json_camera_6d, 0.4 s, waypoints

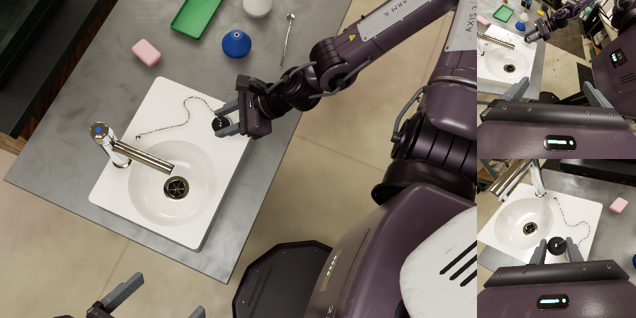R -37 -78 933, -72 25 64, -4 -95 31, 38. L -107 203 629, 56 -45 70, 83 26 -50, 110. Camera 1014, 0 -31 -95
{"right": {"position": [-0.037, -0.078, 0.933], "rotation": [-0.688, -0.197, -0.698, -0.045, -0.949, 0.312], "gripper": 0.038}, "left": {"position": [-0.107, 0.203, 0.629], "rotation": [-0.043, -0.856, -0.515, 0.826, 0.259, -0.500], "gripper": 0.110}}

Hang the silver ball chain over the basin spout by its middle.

{"right": {"position": [-0.031, -0.039, 0.957], "rotation": [-0.688, -0.193, -0.700, -0.049, -0.949, 0.311], "gripper": 0.030}, "left": {"position": [-0.107, 0.203, 0.629], "rotation": [-0.042, -0.856, -0.515, 0.826, 0.261, -0.500], "gripper": 0.110}}
